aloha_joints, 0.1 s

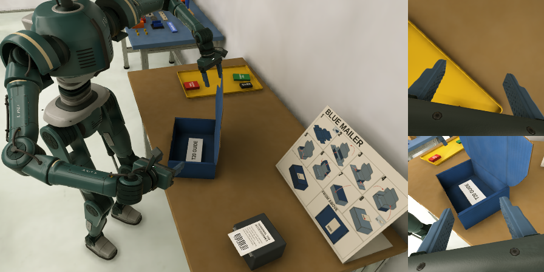R joints 56 48 -55 67 -45 78 -87, 534 -206 1046, 0 93 -37, 100 1 0, 65. L joints 47 87 -62 116 -109 64 14, 404 414 966, 28 2 -96, -30 -95 -11, 81. Torso joints 477. Base. Camera 904 -804 1763, -30 69 -66, 90 44 4
[0.814, 1.515, -1.083, 2.026, -1.900, 1.112, 0.253, 0.74, 0.971, 0.832, -0.957, 1.171, -0.794, 1.360, -1.517, 0.59, 0.477, 0.000, 0.000, 0.000]

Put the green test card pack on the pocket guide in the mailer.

[0.770, 1.589, -1.095, 1.902, -1.878, 0.964, 0.325, 0.74, 0.972, 0.831, -0.957, 1.171, -0.794, 1.360, -1.517, 0.59, 0.477, 0.000, 0.000, 0.000]
